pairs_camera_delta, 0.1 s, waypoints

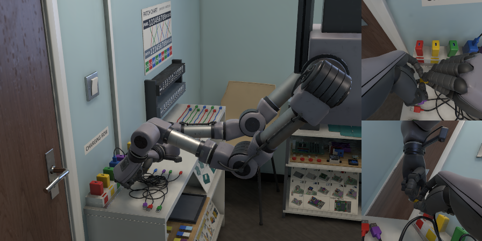R -171 195 1515, -46 79 -40, -49 -60 -63, 0, tips 20 38 125, 21 53 121, 5 34 76, -11 32 67, -26 33 61. L -168 213 1504, 22 68 70, 93 -37 6, 4, tips 15 -33 108, 22 -58 110, 5 -45 63, -12 -43 56, -28 -40 51. Base. Camera 785, -3 -94 -34

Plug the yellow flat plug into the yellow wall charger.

R: position x=+0 y=+0 z=+0 rotation rx=+0.2 ry=-0.2 rz=+0.3 thumb thumb_x=+5 thumb_y=+35 thumb_z=-19 index index_x=-2 index_y=-23 index_z=-14 middle middle_x=+0 middle_y=+0 middle_z=+1 ring ring_x=+0 ring_y=-1 ring_z=+1 little little_x=+0 little_y=-1 little_z=+1 | L: position x=+0 y=+0 z=+0 rotation rx=+0.1 ry=+0.3 rz=-0.7 grip=-4 thumb thumb_x=+1 thumb_y=-2 thumb_z=+0 index index_x=+0 index_y=+2 index_z=-1 middle middle_x=+0 middle_y=+0 middle_z=+0 ring ring_x=+0 ring_y=+0 ring_z=+0 little little_x=+0 little_y=+0 little_z=+0 | base forward=+0 left=+0 turn_left=+0.0
